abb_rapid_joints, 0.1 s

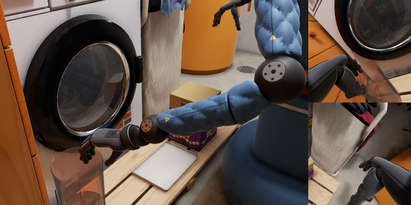R joints 62 81 -71 142 -161 63 -102, 494 -301 516, 0 0 -100, 100 0 0, 96, tips 17 -13 122, 29 106 123, 6 107 125, -18 107 121. L joints -11 38 16 87 -1 -4 49, 455 586 337, 33 12 -94, -88 -32 -35, 36, tips 16 -21 123, 26 -73 124, 6 -73 124, -15 -74 121. Torso joints 23. Camera -51 1021 891, 51 -70 -50, -81 -59 1
T_ROB_R: MoveAbsJ [62.2,80.6,-71.0,142.2,-160.9,63.4,-102.0], vmax, fine, tool0;
T_ROB_R: g_MoveTo 96.0;
T_ROB_R: Set_thumb [16.8,-12.7,121.9];
T_ROB_R: Set_index [29.1,106.0,123.5];
T_ROB_R: Set_middle [5.6,107.0,124.6];
T_ROB_R: Set_ring [-18.0,106.8,121.1];
T_ROB_L: MoveAbsJ [-11.1,38.2,15.6,87.2,-0.7,-4.4,49.4], vmax, fine, tool0;
T_ROB_L: g_MoveTo 35.8;
T_ROB_L: Set_thumb [16.5,-21.0,123.1];
T_ROB_L: Set_index [25.9,-73.1,124.3];
T_ROB_L: Set_middle [5.6,-73.4,124.2];
T_ROB_L: Set_ring [-15.0,-73.6,121.4];
Set_torso [23.1];

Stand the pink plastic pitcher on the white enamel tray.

T_ROB_R: Set_index [29.1,105.9,123.5];
T_ROB_L: MoveAbsJ [-10.6,37.9,15.3,86.6,-0.9,-4.1,49.2], vmax, fine, tool0;
T_ROB_L: g_MoveTo 35.9;
T_ROB_L: Set_thumb [16.6,-21.4,123.1];
T_ROB_L: Set_index [25.7,-72.6,124.2];
T_ROB_L: Set_middle [5.6,-73.5,124.2];
T_ROB_L: Set_ring [-14.7,-73.7,121.4];
